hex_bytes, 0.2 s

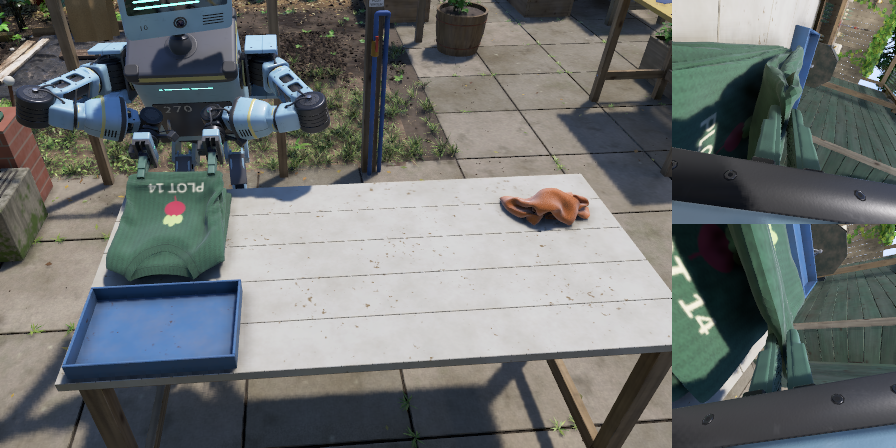R -555 881 1314, 7 34 -94, 3 -94 -34, 7. L -358 880 1332, 8 33 -94, 4 -94 -33, 8. Base. Camera 1798, 0 63 78, 100 0 0

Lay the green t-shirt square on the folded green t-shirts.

80C7627E4800800800F6A8067657E3800800800F4A800800800
